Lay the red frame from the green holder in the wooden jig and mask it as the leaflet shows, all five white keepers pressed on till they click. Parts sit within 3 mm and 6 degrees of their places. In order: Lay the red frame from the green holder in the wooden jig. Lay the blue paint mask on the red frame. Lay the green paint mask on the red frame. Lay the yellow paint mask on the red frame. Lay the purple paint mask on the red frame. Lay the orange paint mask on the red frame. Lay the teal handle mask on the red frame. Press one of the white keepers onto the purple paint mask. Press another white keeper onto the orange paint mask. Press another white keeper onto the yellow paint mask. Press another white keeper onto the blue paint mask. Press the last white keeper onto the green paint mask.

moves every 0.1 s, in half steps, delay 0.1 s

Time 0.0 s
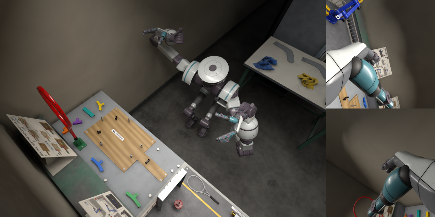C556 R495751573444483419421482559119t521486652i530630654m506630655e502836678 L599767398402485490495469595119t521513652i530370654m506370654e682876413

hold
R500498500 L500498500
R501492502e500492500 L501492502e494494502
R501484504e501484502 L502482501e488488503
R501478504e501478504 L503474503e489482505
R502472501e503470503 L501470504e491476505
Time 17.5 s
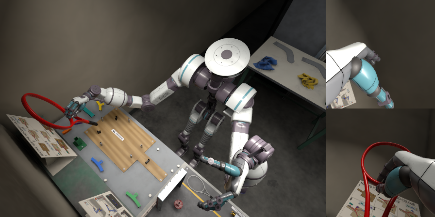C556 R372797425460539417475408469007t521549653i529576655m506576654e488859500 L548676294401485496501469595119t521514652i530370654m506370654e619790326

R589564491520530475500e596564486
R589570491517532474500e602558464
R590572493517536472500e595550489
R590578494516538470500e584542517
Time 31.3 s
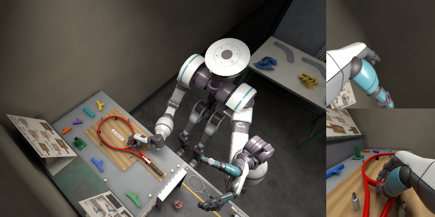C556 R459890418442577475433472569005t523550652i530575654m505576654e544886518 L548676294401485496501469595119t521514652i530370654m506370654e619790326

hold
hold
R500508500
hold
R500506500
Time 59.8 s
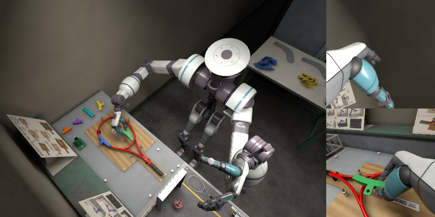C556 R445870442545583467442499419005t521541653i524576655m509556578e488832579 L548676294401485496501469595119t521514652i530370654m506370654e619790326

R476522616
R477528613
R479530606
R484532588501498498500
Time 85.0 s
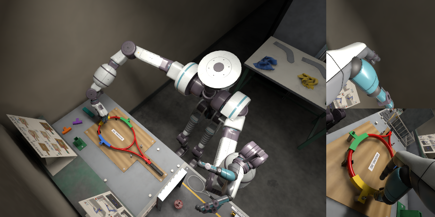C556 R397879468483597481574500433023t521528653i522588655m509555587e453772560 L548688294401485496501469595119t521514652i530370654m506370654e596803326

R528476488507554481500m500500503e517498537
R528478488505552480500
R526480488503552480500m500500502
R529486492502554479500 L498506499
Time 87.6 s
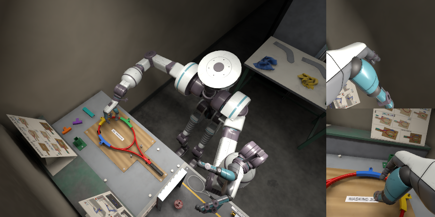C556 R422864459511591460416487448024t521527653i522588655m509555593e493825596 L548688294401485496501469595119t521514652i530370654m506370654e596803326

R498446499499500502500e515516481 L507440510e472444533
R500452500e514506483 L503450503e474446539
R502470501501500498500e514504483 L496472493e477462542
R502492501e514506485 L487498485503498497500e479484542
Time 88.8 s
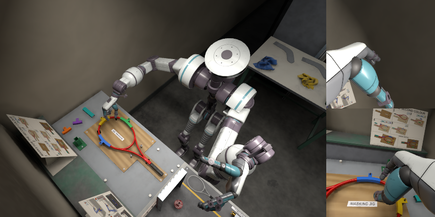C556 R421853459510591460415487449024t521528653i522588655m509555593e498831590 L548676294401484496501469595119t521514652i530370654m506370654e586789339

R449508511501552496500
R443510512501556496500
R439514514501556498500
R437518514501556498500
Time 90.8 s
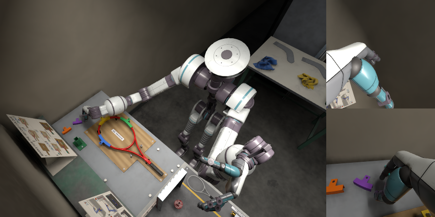C556 R356884476459590484464500593022t521528653i522587655m509555593e483855521 L548676294401485496501469595119t521514652i530370654m506370654e586789339

R482516497500502500500
R464530492
R457538490500502500500
R457540490500504500500
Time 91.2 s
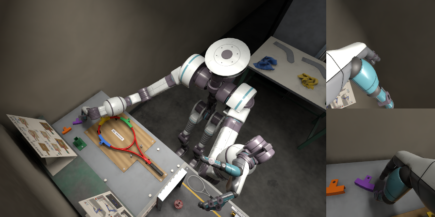C556 R353886476459590485465500594022t521528653i522587655m509555593e482854517 L548676294401484496501469595119t521514652i530370654m506370654e586789339

R471536492e482484474
R488528495e493492490
R498522501
R498510499
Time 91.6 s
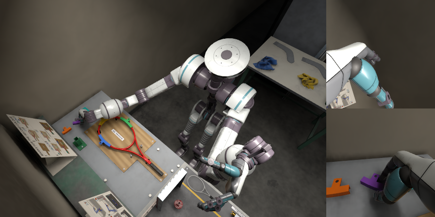C556 R346895474459590486467500594022t521528653i522587655m509555593e478851512 L548676294401485496501469595119t521514652i530370654m506370654e586789339

R500508500
hold
hold
hold
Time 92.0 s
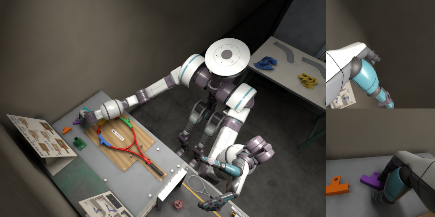C556 R345897474459590485467500594022t521528653i522587655m509555593e478851511 L548676294401485496501469595119t521514652i530370654m506370654e586789339

Rt500502500i500498500
Rt500505500i500495500
Rt500509500i501492500
Rt500510500i501490500
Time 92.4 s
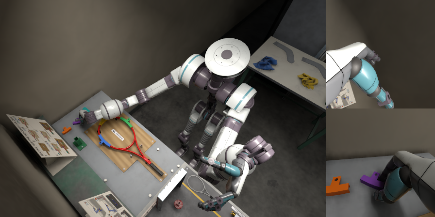C556 R345897474459590485467500594018t521532653i523584655m509555593e478851511 L548676294401484496501469595119t521514652i530370654m506370654e586789339

hold
Rt501503499i501496499m500499499
Rt501508498i501492498m500499496
Rt501513496i502487496
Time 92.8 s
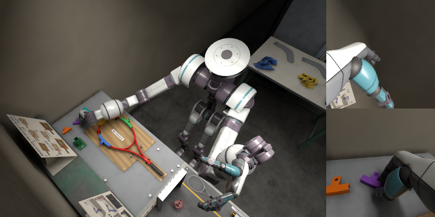C556 R345897474459590485467500594006t522539653i524577655m509554592e478851511 L548676294401485496501469595119t521514652i530370654m506370654e586789339

R500494500m500500496
R503468497500498500500t501513496i502487496m500500496
R510438493500494500500m500500496
R532420482500482500500m500500496
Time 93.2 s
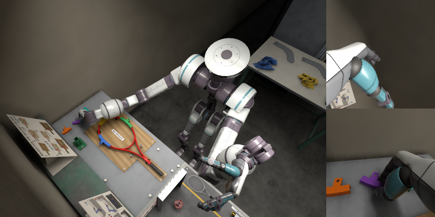C556 R346892473459590485466500594004t521541653i524576654m509554587e478851512 L548676294401485496501469595119t521514652i530370654m506370654e586789339

R557418469500468500500m500500496e520518561
R577430459500458500500e526522574
R589444449499450498500m500500496e530522575
R596462445501446498500e532520574
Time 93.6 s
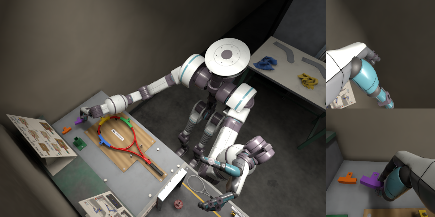C556 R359876465463590476444499583004t521541653i524576654m509554582e482854523 L548676294401484496501469595119t521514652i530370654m506370654e586789339

R598468442499444498500e530514573
R600476442498442499500t502512497m500501498e529508571
R600480442498440499500e524502568
R600486442499438496500
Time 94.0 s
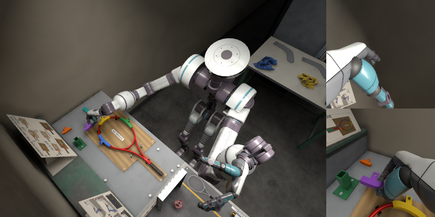C556 R379870453474590465418499557004t521541653i524576654m509555579e489857539 L548676294401485496501469595119t521514652i530370654m506370654e586789339

R600492442499438496500
R597494440498438499500e509486554
R595498441498438499500
R594500443497436497500
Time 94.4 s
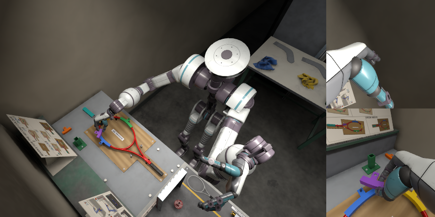C556 R401868440492591459401499516005t521540653i524575654m509555578e493856550 L548676294401484496501469595119t521514652i530370654m506370654e586789339

R592504446499436496500
R590506444498438499500
R586510446497438497500
R584512446497438497500
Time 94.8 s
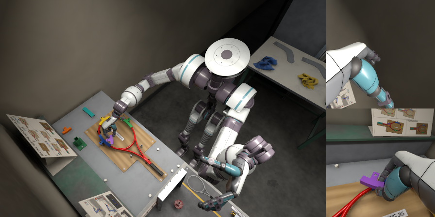C556 R422868427511591460405499470005t521540653i524575654m509555578e491851557 L548676294401484496501469595119t521514652i530370654m506370654e586789339

R578512448498438499500
R577516450499438498500
R572520454499440496500
R566524456497440497500
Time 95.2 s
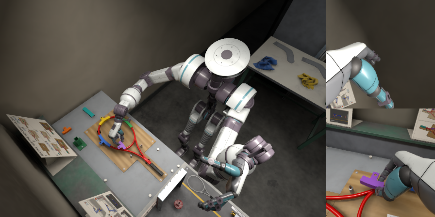C556 R443872415530591472432500427005t521540653i524575654m509555578e485846556 L548676294401485496501469595119t521514652i530370654m506370654e586789339

R560526457497440497500
R548526465499446498500
R534524475499454498500
R519514486499472498500
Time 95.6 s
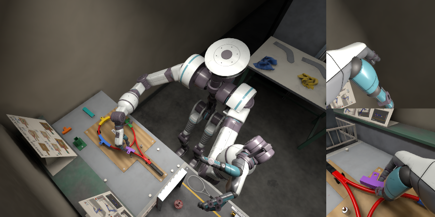C556 R455877408539591486467500406005t521540653i524575654m509555578e480846547 L548676294401485496501469595119t521514652i530370654m506370654e586789339

hold
R500500500
hold
R500502500499502498500
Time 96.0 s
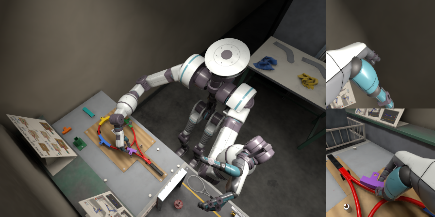C556 R456879407541591489475500403005t521540653i524575654m509555578e479846543 L548676294401484496501469595119t521514652i530370654m506370654e586789339

R500510500499504496500
R501520502500506494500
R501522504501506496500
R501520504
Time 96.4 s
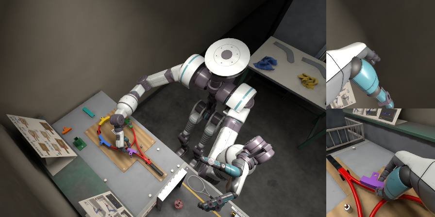C556 R457881407543589488472500404005t521540653i524575654m509555578e480847543 L548676294401485496501469595119t521514652i530370654m506370654e586789339

R501520502500502500500
R500520500
R500520500
R500520500t503512496i502488496
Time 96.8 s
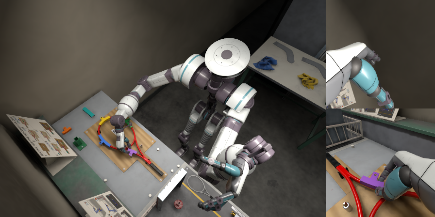C556 R457885408544589487470501405005t521540653i524575654m509555578e482848544 L548676294401485496501469595119t521514652i530370654m506370654e586789339

R502520499
R502518499
R500510500
hold
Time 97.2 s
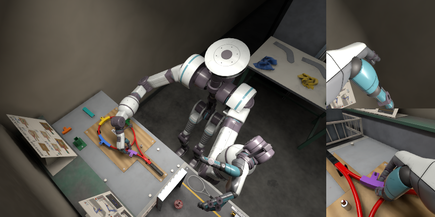C556 R457889407544589487470501405005t522540652i524575654m509555578e483850544 L548676294401485496501469595119t521514652i530370654m506370654e586789339

hold
Rt501506499i501494499
R500498500t501500500i500499500
Rt500499500i500501500
R499498498
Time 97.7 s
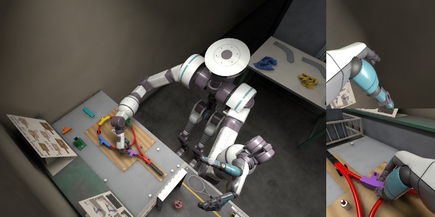C556 R457889407543589487470501405006t522540653i524576655m509555578e483850544 L548676294401484496501469595119t521514652i530370654m506370654e586789339

Rt500500499i500501500
R498494499t500499500i500501500
R494470502500502500500t500495500i499505500m500500501
R485444506500506500500t500490501i499509500m500499507
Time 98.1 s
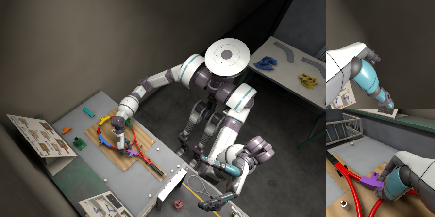C556 R457889407544589487470501405008t522538652i524577655m509555578e483850544 L548676294401485496501469595119t521514652i530370654m506370654e586789339

R456432521500516500500t500492500i499508500m500498509
R425438537500526500500i499505500m500498509
R403450545500534500500t500499500m499500507
R394464550500540500500m499501505
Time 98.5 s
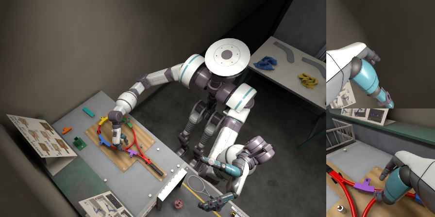C556 R447876411541589482459501409020t521529653i523586655m509553587e479844548 L548676294401484496501469595119t521514652i530370654m506370654e586789339

R390476553500542500500m500501503
R392482552500542500500m500501502
R390488551501544502500
R390492551501544502500
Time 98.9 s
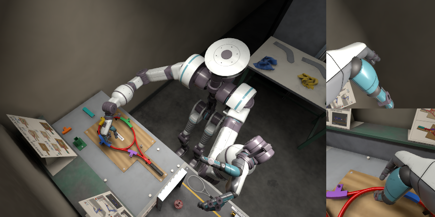C556 R424869422535589470434501425021t521529653i522587655m509554592e478838556 L548676294401485496501469595119t521514652i530370654m506370654e586789339

R389496554501546502500
R390500553501546502500
R390506553501546502500
R390508551501548502500
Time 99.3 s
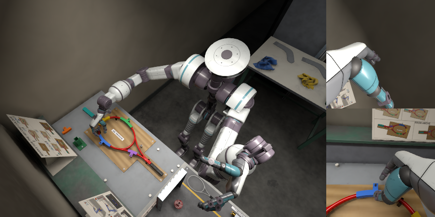C556 R400868434523589460413501451021t521529653i522587655m509554593e478836559 L548676294401485496501469595119t521514652i530370654m506370654e586789339

R392510550501550502500
R392514550503552503500
R391518549503552503500
R393522548503554503500
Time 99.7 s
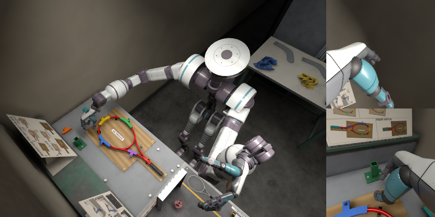C556 R375870445508589455401501485021t521529653i522587655m509554593e477838555 L548676294401485496501469595119t521514652i530370654m506370654e586789339

R395526547503556503500
R398532544502558501500
R402540543502560501500
R409546539505560503500
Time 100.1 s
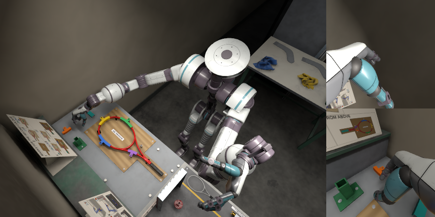C556 R351875456490589455403502525021t521529653i522587655m509554593e475841543 L548676294401485496501469595119t521514652i530370654m506370654e586789339

R429550529505554503500
R453544516505544503500
R477526507505526503500
R494508500
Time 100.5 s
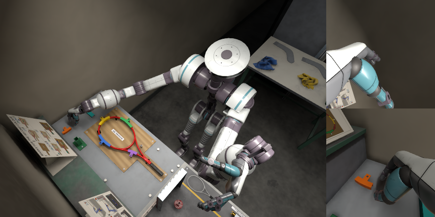C556 R335884464474589463420502560021t521529653i522587655m509554593e472842525 L548676294401485496501469595119t521514652i530370654m506370654e586789339

hold
R502502499
hold
hold
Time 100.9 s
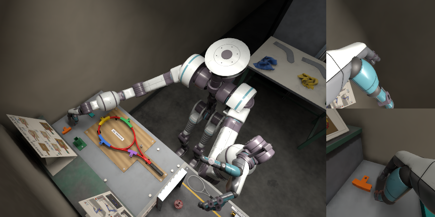C556 R334885465472590466422500563021t521529653i522587655m509554593e471842523 L548676294401484496501469595119t521514652i530370654m506370654e586789339

R499502498
R498502499
hold
hold
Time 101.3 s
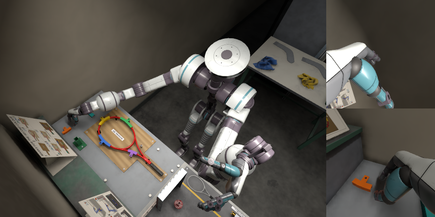C556 R333885465472590466422500563021t521529653i522587655m509554593e471842522 L548676294401485496501469595119t521514652i530370654m506370654e586789339

hold
hold
R490514486
R478528473500502500500
R471536465
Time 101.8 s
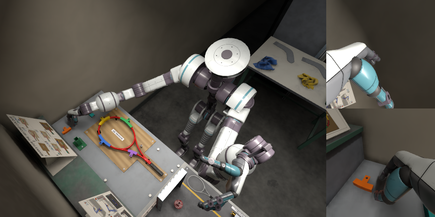C556 R332887463472590466423500563021t521529653i522587655m509554593e471842521 L548676294401484496501469595119t521514652i530370654m506370654e586789339

R470538467500502500500
R481534477
R490528488501502502500
R497520497
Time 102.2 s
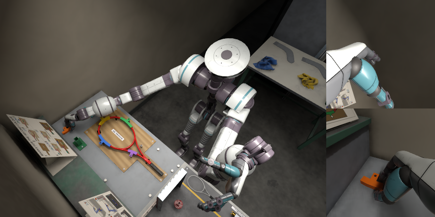C556 R326895457472590466423500564021t521529653i522587655m509554593e467837508 L548676294401485496501469595119t521514652i530370654m506370654e586789339

R499512498
R500506500
hold
hold
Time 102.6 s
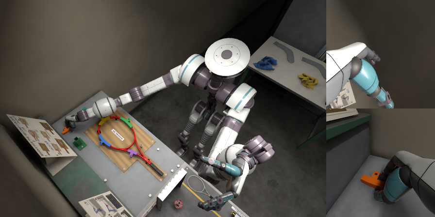C556 R326897457471590466424500564021t521529653i522587655m509554593e467837506 L548676294401484496501469595119t521514652i530370654m506370654e586789339

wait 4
R501498502
Rt500499500
hold
hold
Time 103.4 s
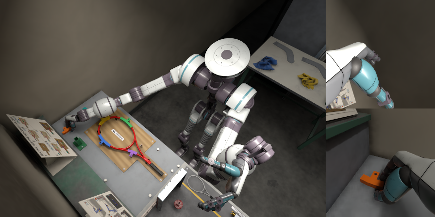C556 R326897457471590466424500565022t521529653i522587655m509554593e468837506 L548676294401485496501469595119t521514652i530370654m506370654e586789339

Rt500503500i500497500
Rt500507500i501493500
Rt500510500i501491500
Rt500511500i501489500
Rt500499500i500499500
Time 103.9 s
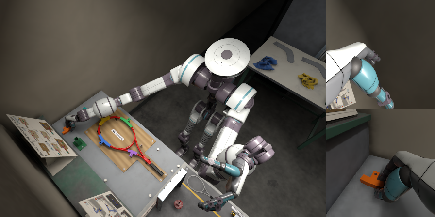C556 R326897457471590466424500565013t522534653i523581655m509554593e468837506 L548676294401485496501469595119t521514652i530370654m506370654e586789339

Rt500504499i501494499m500500499
Rt501509497i502490497m500499496
Rt501514496i502486496
R500486500m500500496
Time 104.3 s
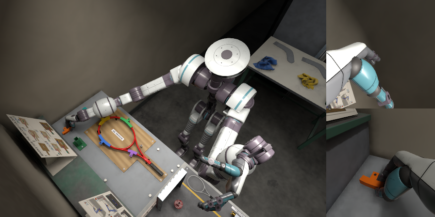C556 R326897457471590466424500565005t522539652i524575654m509554590e468837506 L548676294401485496501469595119t521514652i530370654m506370654e586789339

R502458499t501512497m500500496
R518432499500502500500m500500496e502506537
R547420497499506498500t502512497m500500496
R574428495499508498500m500500496
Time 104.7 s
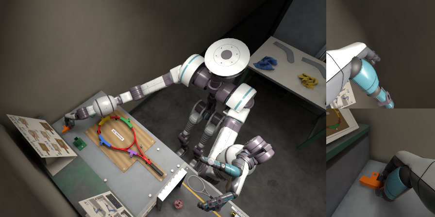C556 R328889457471590466424499565004t521540652i524575654m509554586e468838510 L548676294401484496501469595119t521514652i530370654m506370654e586789339

R592440494500510500500
R604456490499510498500m500500496
R607466487499510498500e534538538
R609474487501512498500e534534530
